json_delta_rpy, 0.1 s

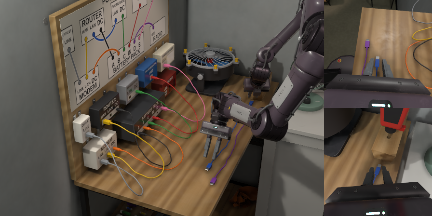R 297 -471 55, 15 -55 -82, -96 -26 0, 24. L 396 51 55, 10 56 -82, 98 -18 0, 24. Base. Camera 165 1448 1085, 25 -83 -50, -96 -28 -1

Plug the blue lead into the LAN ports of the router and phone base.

{"right": {"position": {"x": 1.8, "y": 0.2, "z": 0.2}, "rotation": {"roll": 0.1, "pitch": -0.1, "yaw": -3.9}}}
